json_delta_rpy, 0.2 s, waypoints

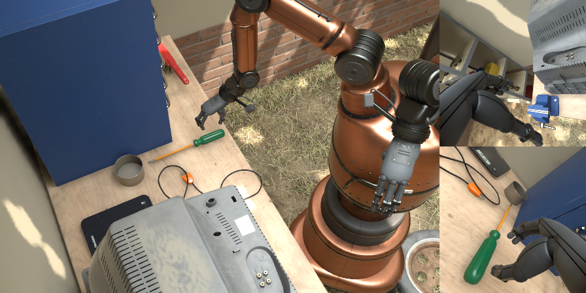R 118 -567 78, 6 -7 -100, 62 -78 9, 49, tips 13 8 104, 20 69 105, 6 70 105, -9 34 55. L 489 -76 549, 0 0 -100, -100 0 0, 81, tips 13 10 103, 18 -89 104, 3 -89 105, -11 -90 102. Camera 1044 -200 1384, -53 -20 -82, -33 94 -1

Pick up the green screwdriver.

{"right": {"position": {"x": -1.2, "y": 1.0, "z": -0.5}, "rotation": {"roll": -5.6, "pitch": -0.1, "yaw": 23.2}, "thumb": {"thumb_x": 0.1, "thumb_y": 0.0, "thumb_z": 0.0}, "index": {"index_x": -0.2, "index_y": -0.3, "index_z": 0.2}, "middle": {"middle_x": 0.0, "middle_y": -0.1, "middle_z": 0.0}, "ring": {"ring_x": 0.0, "ring_y": 0.0, "ring_z": 0.1}}, "left": {"position": {"x": 0.2, "y": 0.0, "z": -0.1}}}
